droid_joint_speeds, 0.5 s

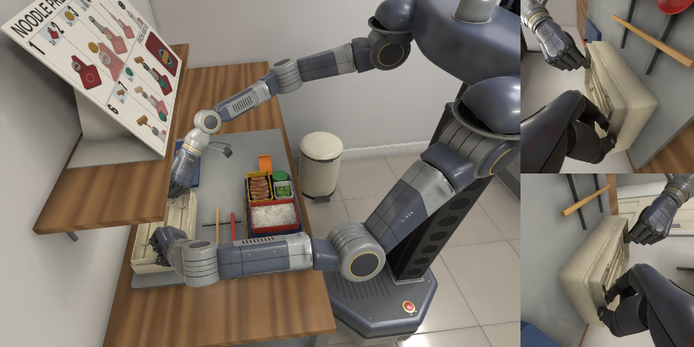R joints 13 71 -79 42 97 -32 -94, 742 -15 867, 71 0 -71, 0 100 0, 0, tips 17 41 122, 18 53 123, 6 44 63, -10 41 57, -22 41 51. L joints 19 58 -25 40 67 -61 -120, 744 198 867, 71 0 -71, 0 100 0, 0, tips 16 -40 122, 17 -53 123, 7 -44 64, -9 -41 57, -21 -41 52. Torso joints 536. Base. Camera 502 597 1534, -3 -70 -72, -99 10 -5

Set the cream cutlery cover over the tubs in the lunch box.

[0.06, 0.04, -0.04, 0.12, -0.07, -0.01, 0.14, 1.00, 0.000, 0.000, 0.000, 0.000, 0.000, 0.000, 0.000, 0.000, 0.000, 0.000, 0.000, 0.000, 0.000, 0.000, 0.000, 0.03, -0.02, -0.02, 0.14, -0.04, -0.05, 0.11, 1.00, 0.000, -0.012, -0.007, 0.002, 0.010, -0.008, 0.000, 0.000, 0.000, -0.001, -0.005, -0.002, -0.001, -0.002, -0.002, 0.000, 0.000, 0.000, 0.000]
